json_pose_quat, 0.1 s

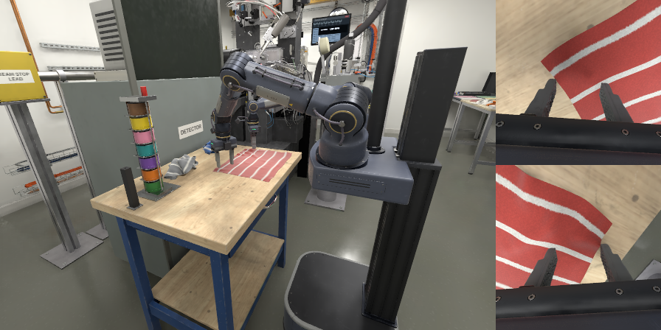R 571 -264 858, 0 0 -100, 52 -85 0, 58. L 569 57 859, 1 -1 -100, -53 -85 0, 58. Base. Camera 20 907 1247, 42 -83 -37, -90 -44 -3
{"right": {"position": [0.571, -0.264, 0.858], "rotation": [0.001, -0.962, -0.273, 0.000], "gripper": 0.058}, "left": {"position": [0.569, 0.057, 0.859], "rotation": [0.002, 0.961, -0.276, 0.004], "gripper": 0.058}, "base": [0.000, 0.000, 0.000]}

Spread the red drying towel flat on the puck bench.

{"right": {"position": [0.560, -0.265, 0.857], "rotation": [0.001, -0.942, -0.337, 0.000], "gripper": 0.061}, "left": {"position": [0.557, 0.057, 0.858], "rotation": [0.002, 0.941, -0.338, 0.003], "gripper": 0.061}}
